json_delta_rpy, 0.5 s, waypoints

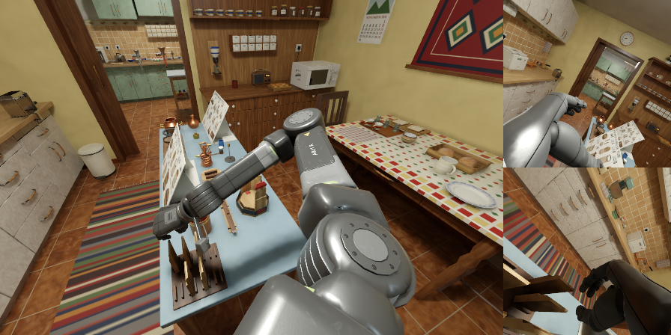R 437 -210 175, 35 -20 -92, 60 80 5, 20, tips 15 29 124, 24 64 126, 6 64 125, -10 40 66, -22 39 60. L 498 11 527, 22 -93 -28, -96 -14 -26, 96, tips 15 12 123, 21 -106 124, 4 -106 125, -13 -107 122, -28 -104 102. Base. Head -55 37. Camera 43 -73 688, 46 -65 -60, -81 -58 0

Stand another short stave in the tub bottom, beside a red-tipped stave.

{"right": {"position": {"x": 1.5, "y": 35.0, "z": -12.9}, "rotation": {"roll": -0.5, "pitch": -0.6, "yaw": 4.4}, "grip": 0.22, "thumb": {"thumb_x": -0.1, "thumb_y": -0.1, "thumb_z": 0.0}, "index": {"index_x": 0.0, "index_y": 0.3, "index_z": -0.2}, "middle": {"middle_x": 0.0, "middle_y": -0.8, "middle_z": 0.0}, "ring": {"ring_x": 0.0, "ring_y": 0.1, "ring_z": -0.1}, "little": {"little_x": 0.2, "little_y": 0.0, "little_z": 0.0}}, "left": {"position": {"x": 0.4, "y": 1.1, "z": 0.0}}, "base": {"forward": 0.1, "left": -0.1, "turn_left": 0.0}, "head": {"pan": -0.1, "tilt": 0.1}}
